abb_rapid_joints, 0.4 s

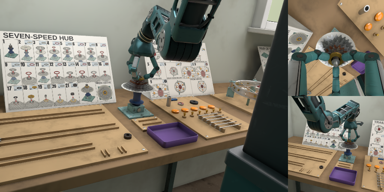R joints 23 28 81 20 -74 149, 562 -163 134, -1 0 -100, -99 -15 1, 34, tips 0 -27 136, 22 12 136, -21 12 136. Torso joints 776. Base. Camera -198 317 367, 79 -53 -32, -52 -84 11
MoveAbsJ [22.8,27.7,80.7,20.2,-74.3,148.8], vmax, fine, tool0;
g_MoveTo 34.2;
Set_thumb [0.0,-26.8,135.7];
Set_index [21.6,12.5,136.2];
Set_middle [-21.2,12.2,135.6];
Set_torso [776.3];
Set_base [0.0,0.0,0.0];

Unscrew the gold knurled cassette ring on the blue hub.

MoveAbsJ [26.6,38.0,61.6,39.9,-95.5,98.4], vmax, fine, tool0;
g_MoveTo 19.2;
Set_thumb [0.0,-25.3,134.8];
Set_index [18.0,9.7,134.0];
Set_middle [-18.2,10.2,134.6];
